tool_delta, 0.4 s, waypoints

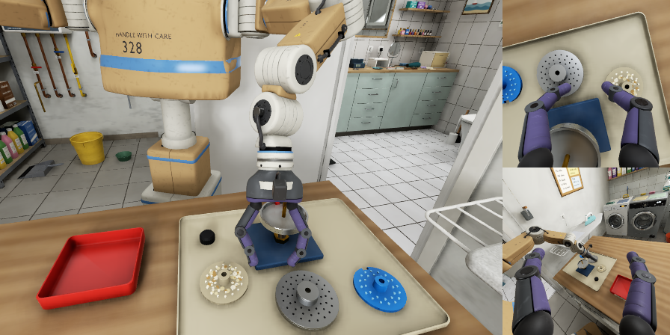R -332 -110 529, 80 20 -57, -60 31 -73, 126, tips 0 -74 146, 0 74 147. L 46 330 297, 1 90 -43, -100 0 -3, 48, tips 0 33 146, 0 -32 147. Base. Camera 398, 1 47 88, 100 -3 0

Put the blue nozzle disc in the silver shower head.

R500500500 L507338506510501479501t500500500i500500500 B500500500
